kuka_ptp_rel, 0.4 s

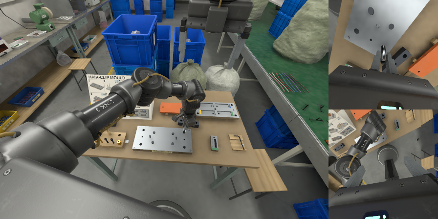R joints 157 -9 -134 89 -27 66 -160, 457 13 588, 0 0 -100, 0 -100 0, 110. L joints 80 -7 -116 51 -65 8 94, 582 28 95, 0 0 -100, 84 54 0, 15. Torso joints 865. Base. Camera 125 22 758, 63 19 -75, 29 -96 0

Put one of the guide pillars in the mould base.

R: PTP_REL {A1 0.01, A2 0.07, A3 -0.01, A4 0.07, A5 0.00, A6 -0.04, A7 -0.02}
L: PTP_REL {A1 -1.08, A2 -0.62, A3 -0.61, A4 -1.83, A5 0.68, A6 0.14, A7 -0.82}
L: GRIP(0.0)
